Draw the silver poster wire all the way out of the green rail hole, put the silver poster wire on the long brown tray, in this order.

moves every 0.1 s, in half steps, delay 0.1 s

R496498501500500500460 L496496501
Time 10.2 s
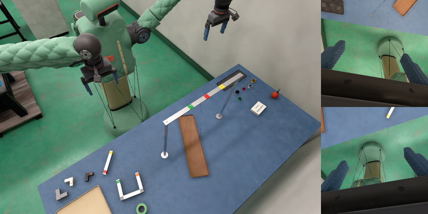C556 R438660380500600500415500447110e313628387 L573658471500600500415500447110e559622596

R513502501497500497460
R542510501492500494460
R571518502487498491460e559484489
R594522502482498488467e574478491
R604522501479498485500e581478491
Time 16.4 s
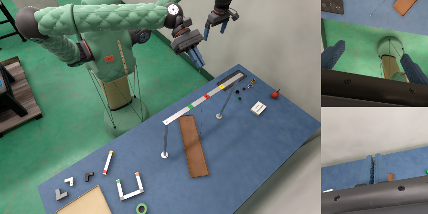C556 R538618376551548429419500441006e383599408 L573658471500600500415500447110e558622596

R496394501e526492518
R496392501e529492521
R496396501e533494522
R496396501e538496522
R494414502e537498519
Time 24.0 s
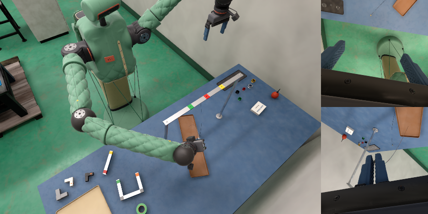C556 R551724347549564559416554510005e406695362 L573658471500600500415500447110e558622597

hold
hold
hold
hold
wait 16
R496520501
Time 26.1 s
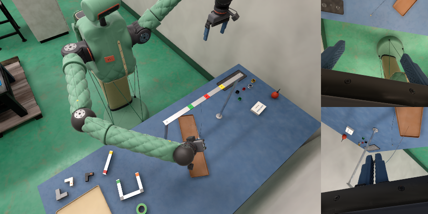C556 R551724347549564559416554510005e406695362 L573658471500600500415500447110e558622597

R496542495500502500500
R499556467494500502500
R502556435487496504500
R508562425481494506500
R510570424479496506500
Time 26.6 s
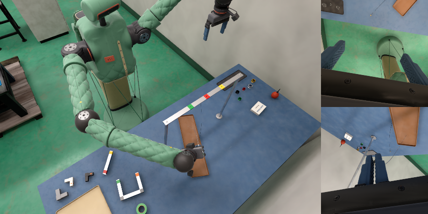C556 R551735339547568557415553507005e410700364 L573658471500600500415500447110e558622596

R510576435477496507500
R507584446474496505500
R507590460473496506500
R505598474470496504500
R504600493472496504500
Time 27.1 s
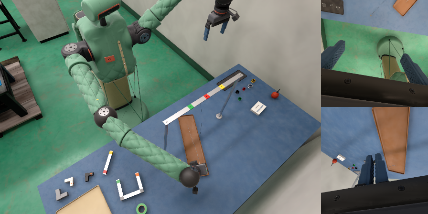C556 R555758322541580543413548493005e429707373 L573658471500600500415500447110e558622597

R503600503474498503500
R502600514475500501500e515538508
R501594516477500498500
R497580518479500500500
R495564518484500501500
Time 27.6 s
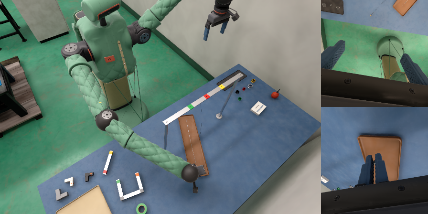C556 R557787322538589523412543480005e427715372 L573658471500600500415500447110e558622597

R494548516489500499500
R495534512493500498500
R496520507494500500500
R496510507
R495502504
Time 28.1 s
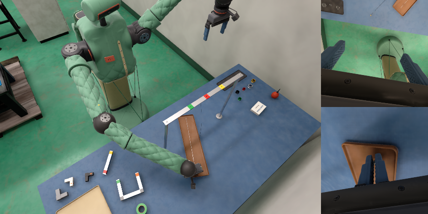C556 R557800326538591514412540475005e423718371 L573658471500600500415500447110e558622596

hold
hold
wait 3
R499494502
hold
hold
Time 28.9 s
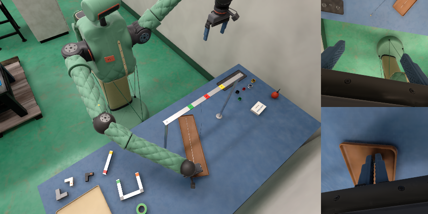C556 R557801326538591514412540475005e423718371 L573658471500600500415500447110e558622596

hold
hold
R496496501499500498512
hold
hold
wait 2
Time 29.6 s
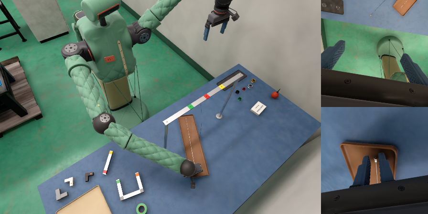C556 R557800326539591514412541475017e423718371 L573658471500600500415500447110e558622596

R494482500
R491462496498498501500
R486434494
R484410496
R480398497
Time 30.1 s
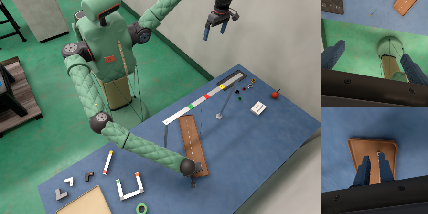C556 R555791325538591513412540474017e420714369 L573658471500600500415500447110e558622597

R480396497e495452495
R484420496
R493464498500500500500
hold
R498498501
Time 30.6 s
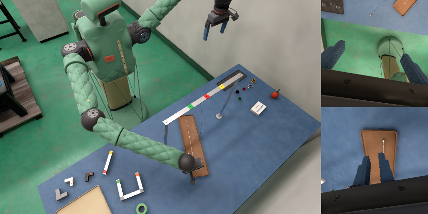C556 R552773324538591513412540474017e415701366 L573658471500600500415500447110e558622597

R496496501
hold
hold
hold
hold
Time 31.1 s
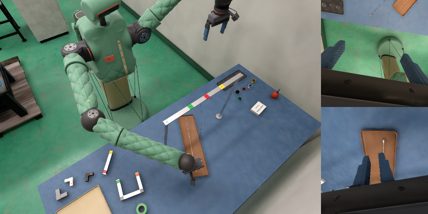C556 R552773324538591513412541474017e414701366 L573658471500600500415500447110e558622597

hold
hold
hold
hold
hold
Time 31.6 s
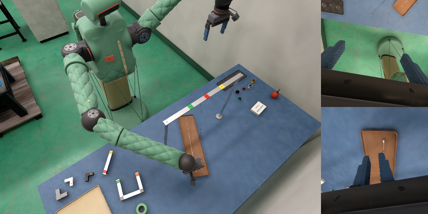C556 R552773324538591513412540474017e414701366 L573658471500600500415500447110e558622597

hold
hold
hold
hold
hold
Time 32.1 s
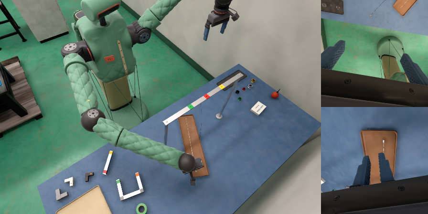C556 R552773324538591513412540474017e414701366 L573658471500600500415500447110e558622597

done
